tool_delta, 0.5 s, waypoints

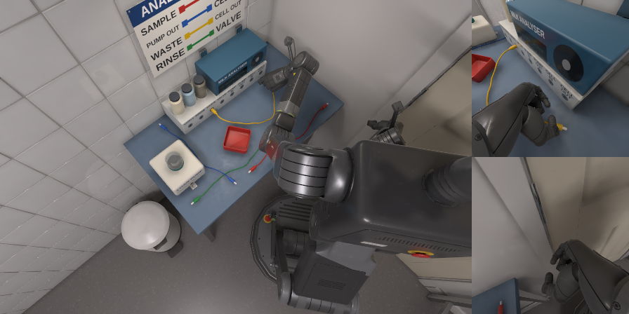R 511 828 475, -18 71 68, 98 17 8, 9, tips 17 30 106, 18 64 107, 6 44 74, -10 40 66, -22 39 60. L 155 919 735, 1 83 55, 90 -25 35, 8, tips 17 -30 106, 18 -64 108, 6 -43 74, -10 -40 66, -21 -39 60. Base. Camera 958, 1 93 38, 100 -1 0

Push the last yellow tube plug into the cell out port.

R500500500500500500501t500500500i500500500m500500500r500500499l500500500 L483509492497494544501t500500501i500500500m500500499r500500500l500500499 B500500500
